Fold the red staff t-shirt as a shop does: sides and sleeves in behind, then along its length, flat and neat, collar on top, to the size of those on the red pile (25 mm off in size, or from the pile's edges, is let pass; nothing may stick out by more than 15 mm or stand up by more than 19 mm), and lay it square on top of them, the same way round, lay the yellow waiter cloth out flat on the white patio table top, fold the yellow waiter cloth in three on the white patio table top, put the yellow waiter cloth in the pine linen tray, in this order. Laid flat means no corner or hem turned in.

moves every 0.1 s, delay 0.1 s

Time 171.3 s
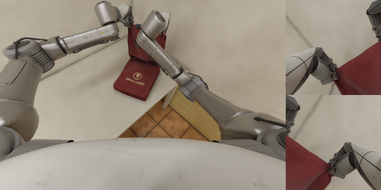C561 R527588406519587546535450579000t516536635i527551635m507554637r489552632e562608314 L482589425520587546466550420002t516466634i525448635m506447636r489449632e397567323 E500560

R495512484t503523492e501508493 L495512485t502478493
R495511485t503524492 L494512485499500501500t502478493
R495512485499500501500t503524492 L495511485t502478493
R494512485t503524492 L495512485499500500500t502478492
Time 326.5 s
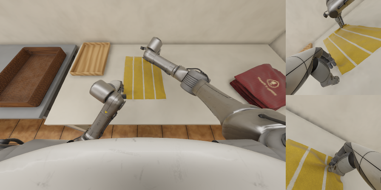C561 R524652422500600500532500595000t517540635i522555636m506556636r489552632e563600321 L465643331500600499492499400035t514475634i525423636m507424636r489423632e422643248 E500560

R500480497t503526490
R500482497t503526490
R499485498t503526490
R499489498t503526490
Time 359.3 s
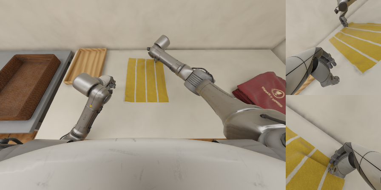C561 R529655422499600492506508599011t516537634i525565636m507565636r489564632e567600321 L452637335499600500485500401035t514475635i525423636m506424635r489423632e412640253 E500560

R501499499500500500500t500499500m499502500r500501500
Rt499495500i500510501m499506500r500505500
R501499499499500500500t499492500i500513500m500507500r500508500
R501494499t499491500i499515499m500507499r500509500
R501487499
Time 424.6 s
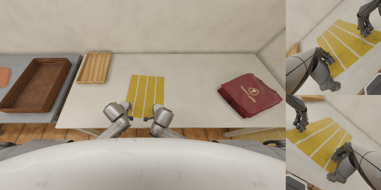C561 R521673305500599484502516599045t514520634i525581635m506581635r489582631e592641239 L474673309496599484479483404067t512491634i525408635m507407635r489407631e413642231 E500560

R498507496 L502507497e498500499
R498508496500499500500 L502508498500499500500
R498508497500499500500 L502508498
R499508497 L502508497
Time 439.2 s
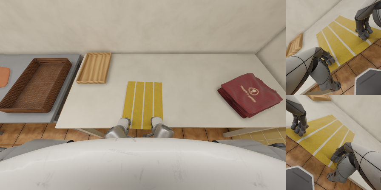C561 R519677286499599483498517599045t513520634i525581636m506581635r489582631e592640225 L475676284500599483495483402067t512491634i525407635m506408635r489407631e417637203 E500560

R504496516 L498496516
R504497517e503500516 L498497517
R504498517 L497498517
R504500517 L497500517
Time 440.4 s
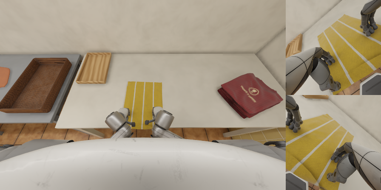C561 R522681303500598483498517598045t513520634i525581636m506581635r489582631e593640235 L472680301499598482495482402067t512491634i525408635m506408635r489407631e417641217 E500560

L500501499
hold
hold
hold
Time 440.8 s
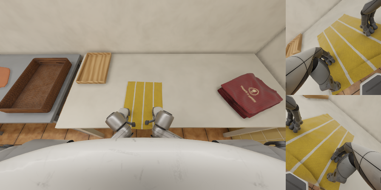C561 R522681303500599483498517599045t513520634i525581636m506581635r489582631e594640235 L472680301499598483495483402067t512491634i525408635m506408635r489407631e417641217 E500560

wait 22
R500500499 L500500499
R500501499
R500502498 L500500499
R500502498 L500501499
R500502499 L500501498
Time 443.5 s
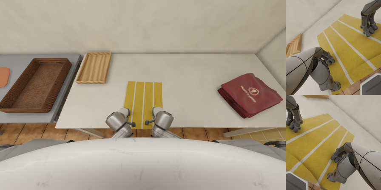C561 R522682303500599483498517599045t513520634i525581636m506581635r489582631e594640235 L472681301499598483495483402067t512491634i525408635m506408635r489407631e417641217 E500560

L499501498
R500502498i500501500
Rm500501500
hold
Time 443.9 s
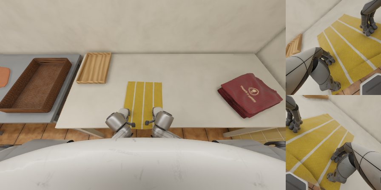C561 R522682303500599484498516599045t513520634i525581635m506581635r489582631e594640235 L472681301500599483495483402067t512491634i525408635m506408635r489407631e417641217 E500560

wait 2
R500502498 Li499500501
R500502495 L500501496
R500502492 L500501493
R500502491 L500501491
R500501490 L500501490
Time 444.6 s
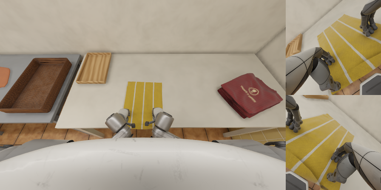C561 R522682301500599484498516599045t513520634i525582635m506581635r489582631e594640233 L472681299500599484495484402068t512491634i524406636m506408635r489407631e417640215 E500560

R501501489 L500500489
R501500489 L500500488
R500500488 L500500487
R500500488 L500500487
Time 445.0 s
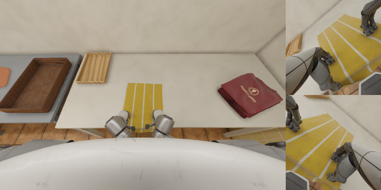C561 R523682297500599484498516599046t513520634i525582635m506582635r489582631e594639229 L472681295500599483495483402067t512491634i524407636m506408635r489407631e417639210 E500560

R500500488 L500500488i500502499
R500500488 L500499488
R500501488 L500500488i501501499
R500501488 L500500488i501499500
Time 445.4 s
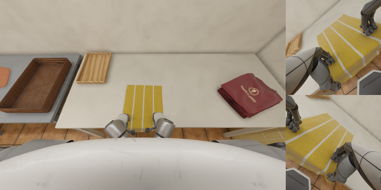C561 R523682292500599483498517599046t513520634i525582635m506582635r489582631e595639225 L472681290500599483495483402066t512491634i524409635m506408635r489407631e416638206 E500560

R500502488i500499501 L500501488
R500501489 L500501489
R500501490 L500502490
R501501491i501499500 L500501491
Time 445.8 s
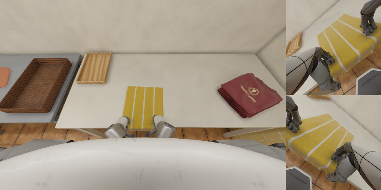C561 R522682288499599484498516599045t513520634i525581636m506582635r489582631e595638222 L472681285500599483495483402067t512491634i525407635m506408635r489407631e416636201 E500560

R501501492 L500501492
R500501494i500499499 L500501494
R500501497
Li499501501
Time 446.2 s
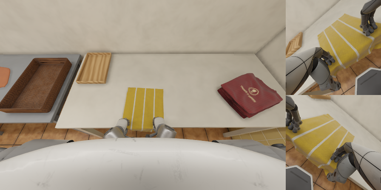C561 R522682285500599483498517599045t513520634i525581636m506582635r489582631e596638220 L472681283500599483495483402067t512491634i525407635m506408635r489407631e415635199 E500560

hold
hold
L500501499
R500500499i500501500
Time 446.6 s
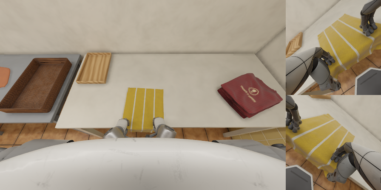C561 R523682285500599483498517599045t513520634i525580635m506581635r489582631e596638220 L472681283500599483495483402067t512491634i525407636m506408635r489407631e415635199 E500560

hold
hold
hold
hold
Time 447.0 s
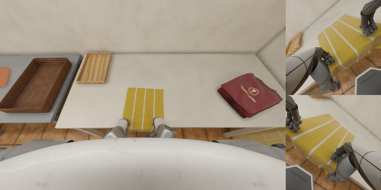C561 R523682285500599483498517599045t513520634i525581635m506581635r489582631e596638220 L472681283500599483495483402067t512491634i525407636m506408635r489407631e415635199 E500560

Li500501499
hold
Rm500499501
Li500501500
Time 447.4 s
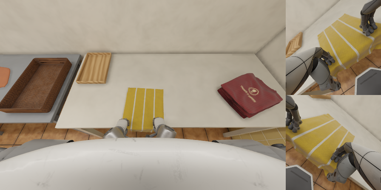C561 R523682285500599483498517599045t513520634i525581635m506581635r489582631e596638220 L472681282500599483495483402067t512491634i525408635m506408635r489407631e415635199 E500560

Ri499501501
hold
Rm500501500
hold
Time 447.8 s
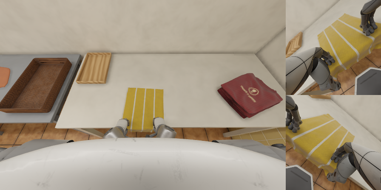C561 R523682285500599483498517599045t513520634i524581636m506580636r489582631e596638220 L472681282500599483495483402067t512491634i525408635m506408635r489407631e415635199 E500560

Ri501500499m501501499
Rm500501499 Li500501501
hold
hold
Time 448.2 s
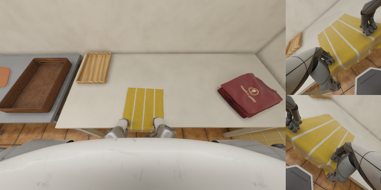C561 R523682285500599483498517599045t513520634i525581635m507581635r489582631e596638219 L472681283500599483495483402066t512491634i525408636m506408635r489407631e415635199 E500560

Li501500500
hold
hold
R500500500
Ri500500501 Li500499500
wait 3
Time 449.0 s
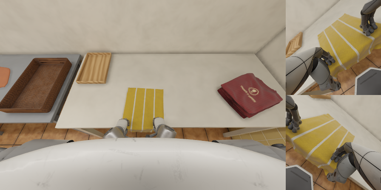C561 R523682285500599483498517599045t513520634i525581636m506582635r489582631e596638220 L472681283500599483495483402067t512491634i525408636m506408635r489407631e415635199 E500560

hold
Ri499501500
hold
hold
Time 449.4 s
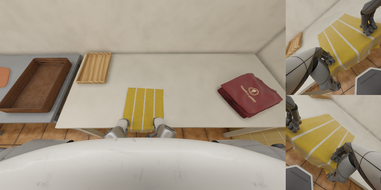C561 R523682285500599483498517599045t513520634i525581636m506582635r489582631e596638220 L472681282500599483495483402067t512491634i525408636m506408635r489407631e415635199 E500560

Li500499500
Ri500501500
hold
Ri501502500
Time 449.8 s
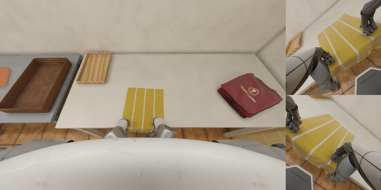C561 R523682285500599483498517599045t513520634i524581636m506582635r489582631e596638220 L472681282500599483495483402067t512491634i525408635m506408635r489407631e415635199 E500560

hold
hold
hold
hold
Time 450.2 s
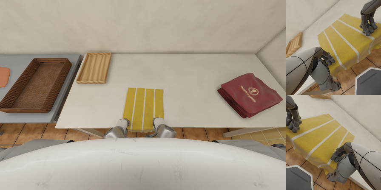C561 R523682285500599483498517599045t513520634i525581635m506582635r489582631e596638220 L472681282500599483495483402067t512491634i525408635m506408635r489407631e415635199 E500560

hold
hold
hold
hold
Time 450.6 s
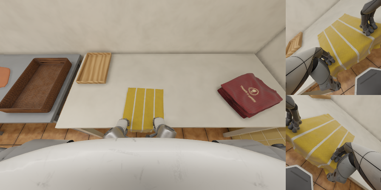C561 R523682285500599483498517599045t513520634i525581635m506582635r489582631e596638220 L472681282500599483495483402067t512491634i525408635m506408635r489407631e415635199 E500560

hold
hold
Li501499500
hold
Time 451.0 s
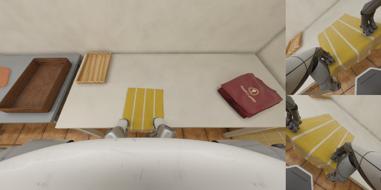C561 R523682285500599483498517599045t513520634i525581635m506582635r489582631e596638220 L472681282500599483495483402067t512491634i525408635m506408635r489407631e415635199 E500560

hold
Li500498500
hold
hold
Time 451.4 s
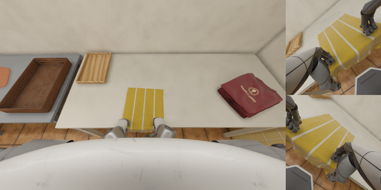C561 R523682285500599483498517599045t513520634i525581635m506582635r489582631e596638220 L472681282500599483495483402067t512491634i525407635m506408635r489407631e415635199 E500560

Ri500502500
hold
L500500500500500500500t500499500i500499500r500501500
L500497501t501495500i500504500m500504500r500504500
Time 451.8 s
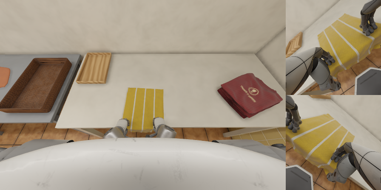C561 R523682285500599483498517599045t513520634i525581635m506582635r489582631e596638220 L472681282500599483495483402067t512491634i525407635m506408635r489407631e415635199 E500560

L500494502499500500500t501492500i500508500m500507500r500507500
L500488507t502490500i500511500m500510500r500510500
L500482514t501495500i500507500r500506500
L501483525501500500500t500494500i500503500m500501500r500505500
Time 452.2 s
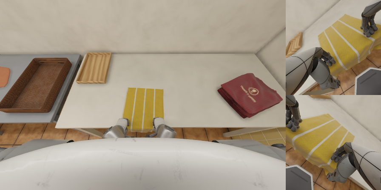C561 R523682285500599483498517599046t513520634i525581635m506582635r489582631e596638220 L472677285500598483495483402050t513482634i525416635m506416635r489416632e417637203 E500560

Ri500501501 L501488534t500501500i500501500m500500501r500501500
L500492539501501501500t500498500i500504500m500503500r500504500
L500494540502501501500t500498500e503510540
L501496540503501500500t500494500m500501500
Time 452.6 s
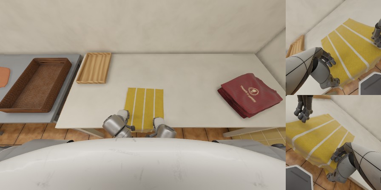C561 R523682285500599483498517599045t513520634i525581636m506582635r489582631e596638219 L473673299499599484494484401045t514480634i525420635m506419635r489419632e420642218 E500560

Ri500502500 L501497540t500501500m501500500
L501497540502500500500t500499500m500501500
L501498539503501500500t500494499i500504499m500503499
L502499539t500501500i500499500m500500501
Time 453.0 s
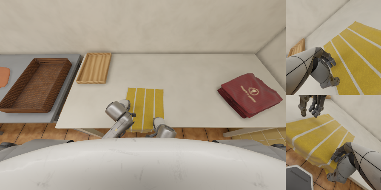C561 R523682285500599483498517599045t513520634i525581636m506582635r489582631e596638219 L473672317499599487493487401041t514478634i525422635m506420635r489421632e422644234 E500560

L502499539502501500500t500501500i500499500m500500501r500499500e502501535
L502500539503501500500r500499500e501499534
Ri500503500 L501502539r500500499e501498532
L502504538502501499500m500501499r500501500
